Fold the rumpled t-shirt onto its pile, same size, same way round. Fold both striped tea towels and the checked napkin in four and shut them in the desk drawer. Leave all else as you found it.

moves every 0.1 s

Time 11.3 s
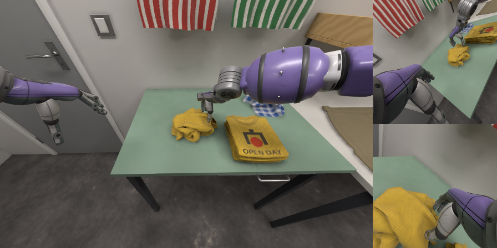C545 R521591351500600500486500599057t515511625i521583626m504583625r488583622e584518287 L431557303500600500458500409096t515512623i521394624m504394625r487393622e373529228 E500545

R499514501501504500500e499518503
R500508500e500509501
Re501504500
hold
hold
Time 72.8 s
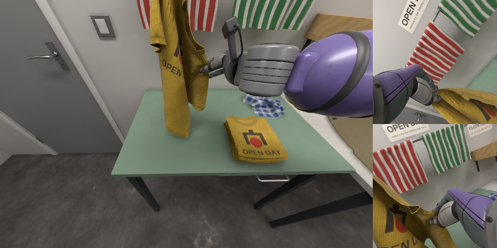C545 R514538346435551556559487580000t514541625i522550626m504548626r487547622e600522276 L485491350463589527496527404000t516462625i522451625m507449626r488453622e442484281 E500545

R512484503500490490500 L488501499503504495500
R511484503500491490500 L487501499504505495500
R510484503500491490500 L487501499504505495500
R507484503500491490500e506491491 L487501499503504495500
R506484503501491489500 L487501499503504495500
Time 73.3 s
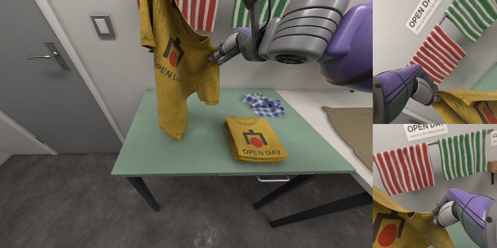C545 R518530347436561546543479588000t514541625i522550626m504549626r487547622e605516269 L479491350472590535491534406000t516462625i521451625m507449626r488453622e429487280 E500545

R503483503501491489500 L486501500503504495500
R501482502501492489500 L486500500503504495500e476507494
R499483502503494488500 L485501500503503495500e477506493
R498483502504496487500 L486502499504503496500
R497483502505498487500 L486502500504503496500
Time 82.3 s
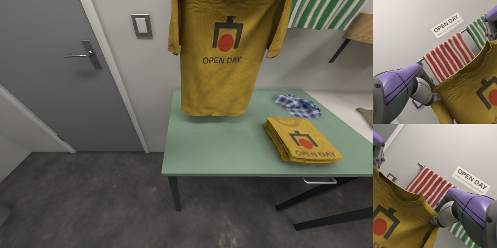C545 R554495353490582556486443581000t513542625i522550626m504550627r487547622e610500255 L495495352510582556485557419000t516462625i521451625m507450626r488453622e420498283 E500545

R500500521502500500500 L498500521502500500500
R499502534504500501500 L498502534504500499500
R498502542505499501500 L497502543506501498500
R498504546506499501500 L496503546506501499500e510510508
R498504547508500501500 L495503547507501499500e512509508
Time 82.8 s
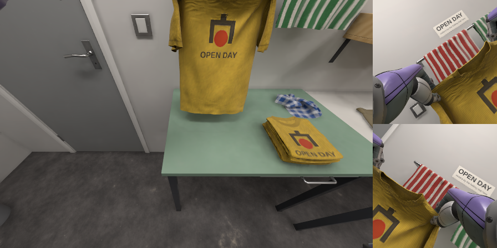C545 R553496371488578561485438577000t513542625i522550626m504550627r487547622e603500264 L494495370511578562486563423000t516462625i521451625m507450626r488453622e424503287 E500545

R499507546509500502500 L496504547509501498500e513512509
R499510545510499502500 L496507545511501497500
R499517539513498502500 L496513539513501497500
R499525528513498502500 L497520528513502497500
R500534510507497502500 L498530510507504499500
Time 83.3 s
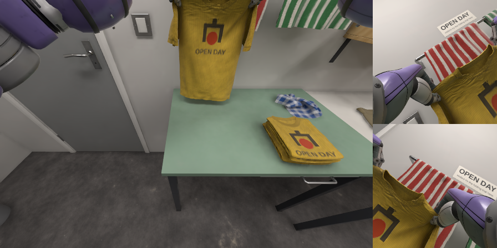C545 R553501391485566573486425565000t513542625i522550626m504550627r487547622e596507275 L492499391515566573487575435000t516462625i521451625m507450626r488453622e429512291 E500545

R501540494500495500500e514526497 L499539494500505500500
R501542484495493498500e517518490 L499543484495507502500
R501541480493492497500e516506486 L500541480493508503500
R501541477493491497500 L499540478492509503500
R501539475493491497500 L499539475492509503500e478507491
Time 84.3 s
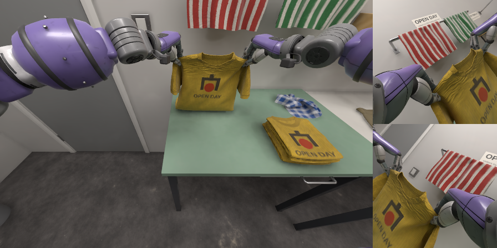C545 R553543368473580553460440570000t513542625i522550626m504550627r487547622e610512261 L492541368527580553461560430000t516462625i522451625m507450626r488453622e407526283 E500545

R500529462492492497500 L500527464493508503500
R500525461493492496500 L500525462493508503500
R500525460493491496500 L499525461492508503500
R499518466494493497500 L499518467494507503500
R499512475496495498500 L500512477496505502500
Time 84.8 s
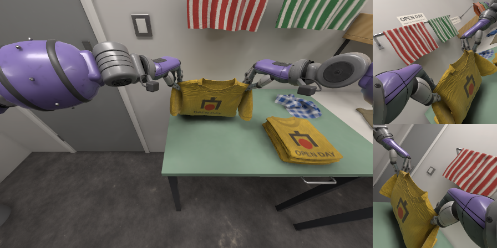C545 R553557349471587540448451570000t513542625i522550626m504550627r487547622e618519251 L492555349529587540448549430000t516462625i522451625m507449626r488453622e399528277 E500545

R500506486 L500507487
hold
R500500500499499500500
hold
hold
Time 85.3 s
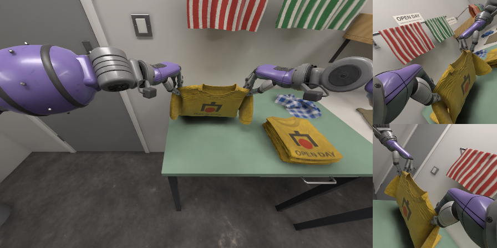C545 R553559345471588537446453570000t513542625i522550626m504551627r487547622e619520248 L492557345529588537446547430000t516462625i522451625m507449626r488453622e398528276 E500545

hold
hold
hold
hold
hold
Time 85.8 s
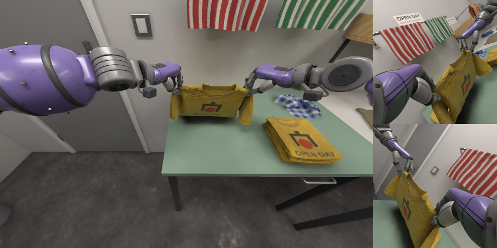C545 R553559345471588537446453570000t513542625i522550626m504551627r487547622e619520248 L492557345529588537446547430000t516462625i522451625m507449626r488453622e398528276 E500545

hold
hold
hold
hold
hold
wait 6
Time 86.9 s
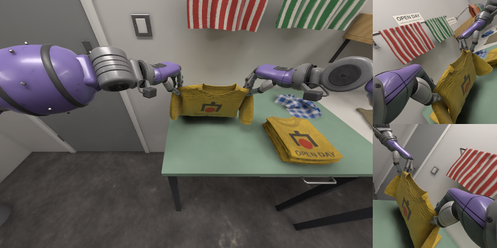C545 R553559345471588537446453569000t513542625i522550626m504551627r487547622e619520248 L492557345529588537446547430000t516462625i522451625m507449626r488453622e398528276 E500545

R500504496500499497500 L500504497500501503500
R500509493500498494500 L500509493500502506500e500494500
R500514489500497491500 L501514488500503509500
R500517486500497490500 L502518485500504511500
R499519483500496488500 L503521483500504512500
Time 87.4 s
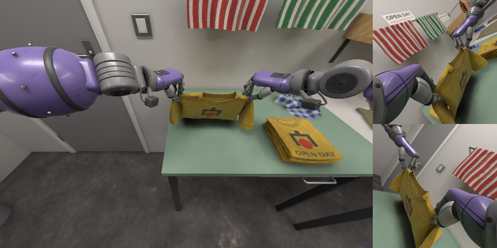C545 R553563342478591536439459568000t513542625i522550626m504551627r487547622e619519247 L492561342522590537440542432000t516461625i522451625m507449626r488453622e398527277 E500545

R499520482500496487500 L503521482500505512500
R499520482500496488500t507536481 L502522482500505512500
R499520482500496489500e503507495 L502522481500504512500
R500521481498498492500 L501523480498501508500
R501522481497501496500 L501522480497499503500
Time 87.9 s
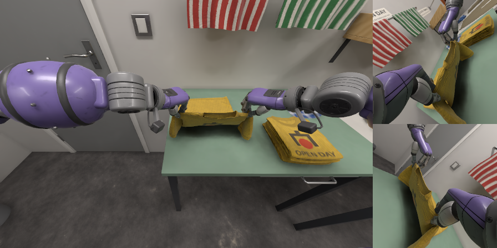C545 R553575331496594535427473563000t512542624i522550626m504551627r487547622e620522244 L493574331504593535427527437000t516461625i522451625m507449626r488453622e401528279 E500545

R500522480496502499500 L500523479496498500500e501508500
R500522479495503501500 L500524478495497499500e499510499
R501522479495503502500 L500523478494496499500
R501521480495503502500 L500522479495496499500
R501522479495503501500 L500523478495497499500
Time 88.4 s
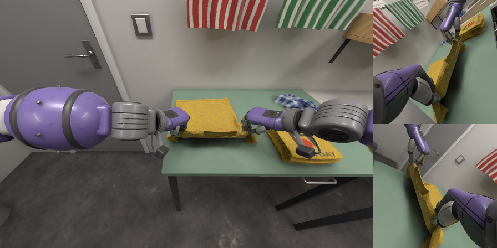C545 R553586320497596528431478569000t512542624i522550626m504551627r487547622e622526239 L493586319503596528432522430000t516461625i522451625m507449626r488453622e400534278 E500545

R501522479495504501500 L500523477495497498500
R500522478495503501500 L500522477495497498500
R500520479496503502500 L500521478496497499500
R501516483497503501500 L500517482497498499500
R501513487497502501500 L500513487497498499500e501507499
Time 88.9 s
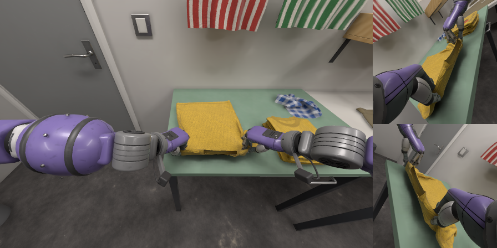C545 R553596310496598521436481574000t513542624i522550626m504551627r487547622e624530234 L493596308504598521436519426000t516461625i522450625m507449626r488453622e400544277 E500545

R500506494 L500506494
L500502498
hold
R500500500
hold
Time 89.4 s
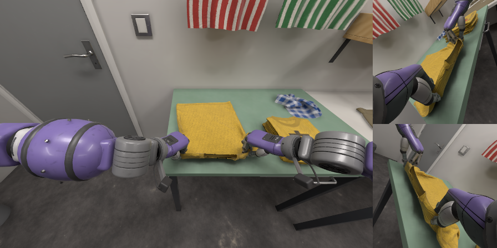C545 R554599307495598519437482575000t513542624i522550626m504551627r487547622e624531233 L494599306505598519437518424000t516461625i522450625m507449626r488453622e400544277 E500545

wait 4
L500500500
hold
hold
R500500499t507534482i497479490m501487493r500501500 Lt504465482i497521490
R500500498500500501500t505519491i498492496m500498496r499509501 L500500499500500499500t502480491i499507497m498502497r499491501
R501499498500500502500t503491499i499514501m499512499r499519501 L499500498501500498500t500507499i500486501m498483500r499476502
R501499498501500502500t503473500i500526500m498526498r499529501 L499499497501501498500t499525500i500472501m498474501r498467501
R500499498501499502500t503467500i500529498r500525499 L500499498501501498500t500529500i499472499m499476500r500476499
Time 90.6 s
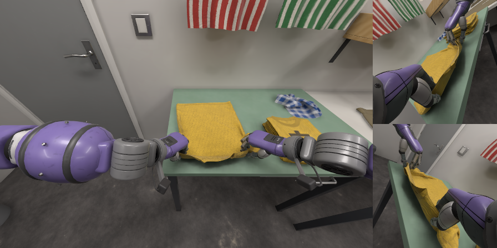C545 R554598307493598520437481575011t515536624i521562626m504562626r486565623e624531232 L493599305507598520437520425014t516467624i522440627m505436626r486432624e399545276 E500545

R500500498501499502500t500475500i500520498m501514499r501516498 L500499498500500498500t499522500i499483498m499486499r501489498
R501500499501500502500t500490500i500508500m500508500 L500500498500500498500t500507500i499491499m500492499r501496498
R500500498500500502500t500499501m500504500 L500500498500500498500i500497500m500496500
Lt500499500
R500500500500500501500t500501500i500499500 L500499500500500499500
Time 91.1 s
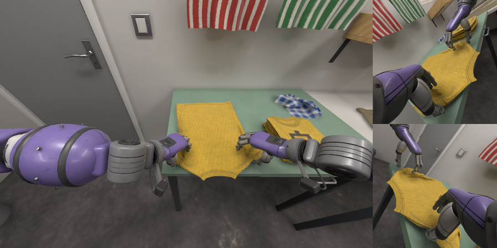C545 R554598306490597520437478575053t515512625i521581626m504580626r487581621e625532230 L494598304510597520438522425052t515487625i521420625m504420625r487419621e398546274 E500545

R500500500
L500500500
R501499500 L499500500
R503495499497499498500 L497495499498502501500
R505489498494497497500 L496489498495503503500
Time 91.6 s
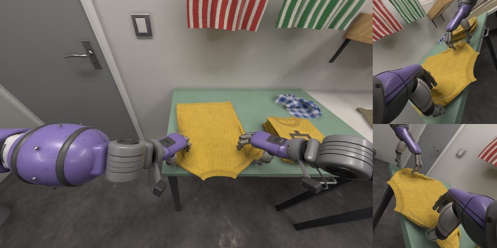C545 R554598306490598519437479575052t515513624i521580626m504581625r487581621e625532229 L493598304510598519437521426052t515487624i521420625m504420625r487419621e397544274 E500545

R507482497491495497500 L493483498491505504500
R510477497490494496500 L489478499489506504500
R513475499492494497500 L486474500492505503500
R514475501496495498500 L483473501496504502500e489474488
R517475503498497498500 L481474503498504502500e487475485
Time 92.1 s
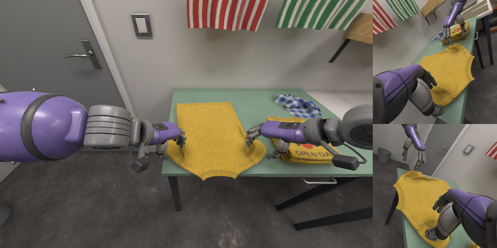C545 R560586304495600505429493570052t515513624i521580626m504581625r487581621e625530227 L487586303505600505430508429052t515487624i521420625m504420625r487419621e393531271 E500545

R518476505498497498500 L480477505498503502500
R519478507498497498500 L479478508498502502500
R519480508498498498500 L479479510498502502500
R519481510498498498500 L478481511498503501500
R519482511499498499500 L477483512499503501500
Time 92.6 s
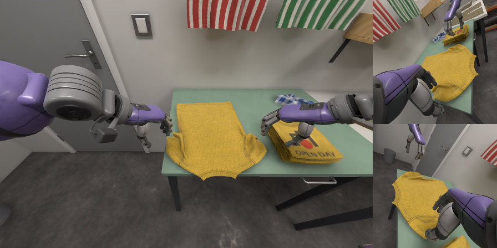C545 R570575308498600502426497567052t515513624i521580626m504581625r487581621e625529227 L475575307503600502426503433052t515487624i521420625m504420625r487419621e386523262 E500545

R520483512499498499500 L477484513499502502500
R519484512499498498500 L478485514499502502500
R516488512499498498500 L482488512499502501500
R511492509 L487492509499501501500
R506496505 L493496505
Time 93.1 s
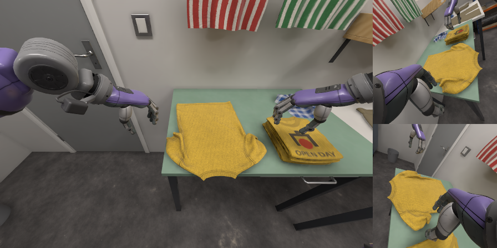C545 R579568314500600500423500564052t515513624i521580626m504581625r487581621e624525231 L465568313501600500423501436052t515487624i521420625m504420625r487419621e384522258 E500545

L497498502
hold
L500500500
B500500499
B504498491
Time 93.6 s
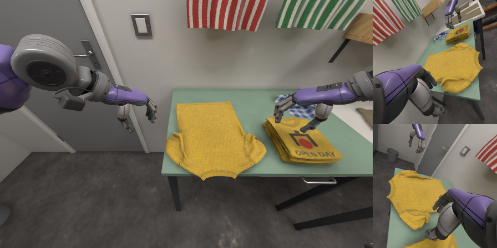C545 R579567314500600500423500564052t515513624i521580626m504581625r487581621e624525232 L465567314500600500424500436052t515487624i521420625m504420625r487419621e383522257 E500545

B511494477
B520489460
B527485446
B531482435
B533481429
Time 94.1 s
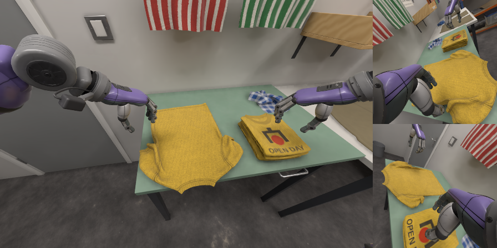C545 R579567314500600500424500564052t515513624i521580626m504581625r487581621e622525232 L465567314500600500424500436052t515487624i521420625m504420625r487419621e381522253 E500545

B533481430
B532482433
B528484441
B522487452
B514492469
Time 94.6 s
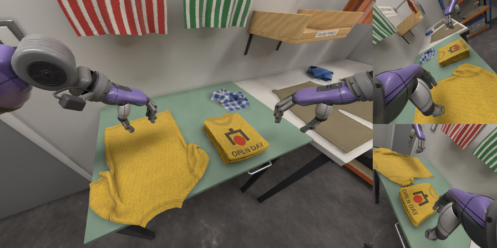C545 R579567314500600500423500564052t515513624i521580626m504581625r487581621e623525231 L464567314500600500424500436052t515487624i521420625m504420625r487419621e382522255 E500545

B507496486
hold
hold
hold
hold
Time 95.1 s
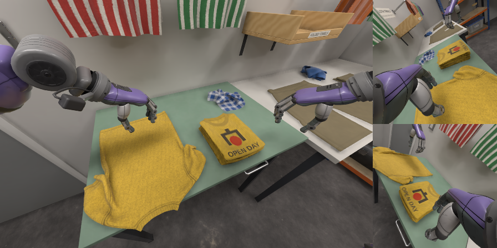C545 R579567314500600500424500564052t515513624i521580626m504581625r487581621e624525231 L465567314500600500424500436052t515487624i521420625m504420625r487419621e383522258 E500545

hold
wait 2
R502501499500501500500
R503501498
R504502497500502500500
R504502496500502501500
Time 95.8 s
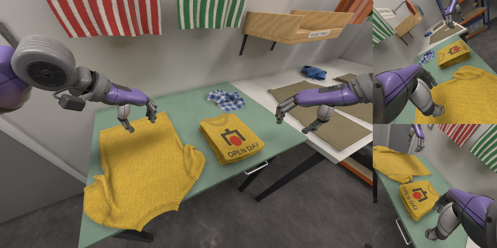C545 R581568313500600501425500566052t515513624i521580626m504581625r487581621e624526230 L465567314500600500424500436052t515487624i521420625m504420625r487419621e383522258 E500545

R505503496499503501500
R506504495499503501500
R505505495499503501500
R504506494500503502500
R502506494499503503500
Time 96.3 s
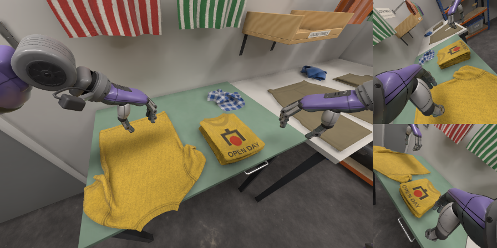C545 R583570310497600500429498570052t515513624i521580626m504581625r487581621e625529226 L465567314500600500424500436052t515487624i521420625m504420625r487419621e383522258 E500545

R500507494499503503500e500508492
R498509495499503504500
R495510496499502505500
R491510497499501505500
R486510498500500505500
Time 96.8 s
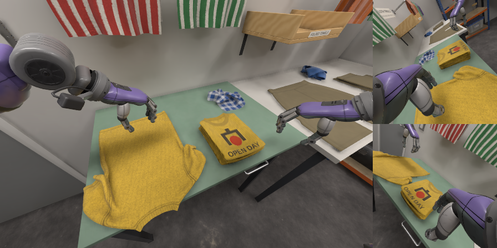C545 R580575308489599498432494573052t515513624i521580626m504581625r487581621e625532223 L465567314500600500424500436052t515487624i521420625m504420625r487419621e383522258 E500545

R481510499500499506500e499501502
R477508500500498506500e499497506
R473507502499496505500e499491512
R469506502500495505500e495539515
R466505503500494505500e498500518 Le500501500
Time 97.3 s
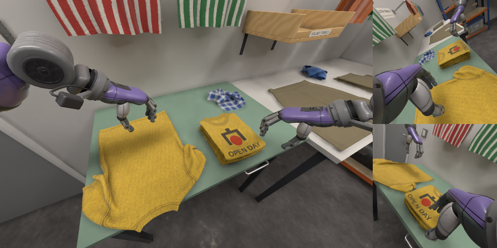C545 R569578308481598496429489570052t515513624i521580626m504581625r487581621e625530227 L465566314500600500424500436052t515487624i521420625m504420625r487419621e384521257 E500545

R457499502501492506500
R449497503502490506500
R452503502501489503500
R459496502502490501500
R461496499501490500500
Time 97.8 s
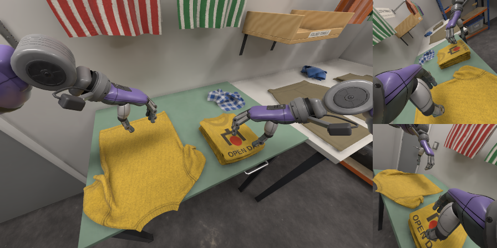C545 R546578310476597495419483557052t515513624i521580626m504581625r487581621e622530241 L465567314500600500424500436052t515487624i521420625m504420625r487419621e383522258 E500545

R462495497501489499500
R464495497502489498500
R467495496503490497500
R470495494503490496500
R473496494503491495500
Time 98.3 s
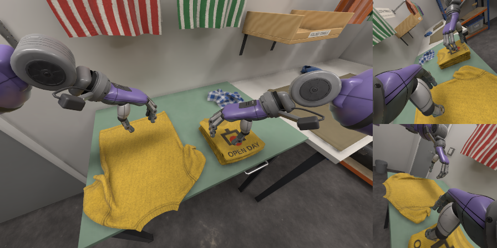C545 R527576307483598494408486538052t515513624i521580626m504581625r487581621e616527256 L465567314500600500424500436052t515487624i521420625m504420625r487419621e383522258 E500545

R477497494503492495500
R480498494503492495500
R484499494502493494500
R486499495502494494500
R490499496503495495500
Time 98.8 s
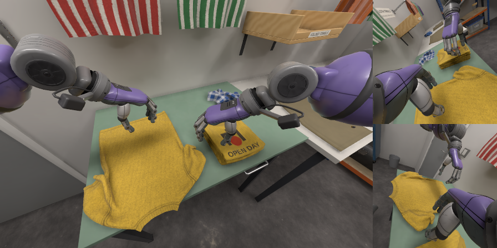C545 R518575304494600497403495525052t515513624i521580626m504581625r487581621e610523265 L465567314500600500424500436052t515487624i521420625m504420625r487419621e383522258 E500545

R492499496502495496500
R494499497502496496500
R496500498501498497500
R498501498501499498500
R499500499501499498500
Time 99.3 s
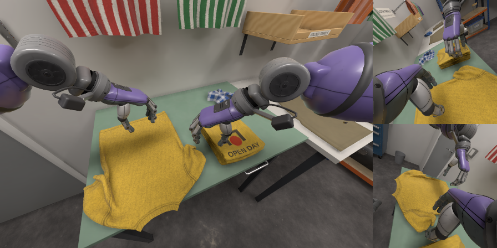C545 R516575303499600500402499520052t515513624i521580626m504581625r487581621e607520269 L465567314500600500424500436052t515487624i521420625m504420625r487419621e383522258 E500545

hold
hold
hold
R499503500m500499500r500496500 L500504508t500495500i500505500m500505500r500505500
R498506500t500509499i500495499m500497499 L501508518
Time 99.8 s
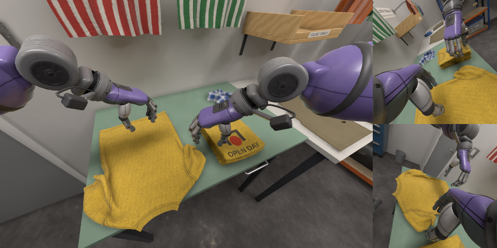C545 R515575303500600500402500520052t515513624i521580626m504580625r487580621e606520269 L465568315500600500424500436050t515486624i521421626m504421625r487420621e384522258 E500545

R497509501t500502500i500497500m500498500r500498500 L502513530500499500500t500495500i500505500m500505500r500505500
R497510501t500506500i500496500m500498500r500499500 L502516538500498500500t500499500i500501500m500501500r500504500
R497512501t501517497i499490499m500494499 L502518542t500492499i500505499m500502499
R497512500t500502500i500498500m500499500 L502518541500499500500t500499500i500502500m500502500e518505523
R497512500t500496500i500502500m500499500 L502518540501499500500t500495500i500503500m500502500e519504522
